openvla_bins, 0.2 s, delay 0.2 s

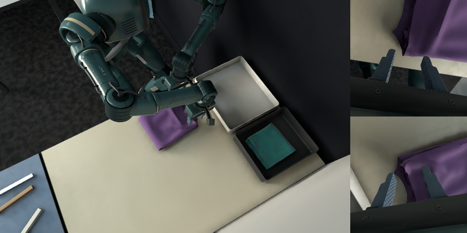R 84 10 1061, -12 47 88, -84 43 -34, 46. L 4 -102 1111, -11 47 88, -84 43 -34, 46. Base. Camera 1807, -2 -40 -92

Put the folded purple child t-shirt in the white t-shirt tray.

129 132 138 128 129 127 106 127 133 139 128 128 128 107 128 128 128
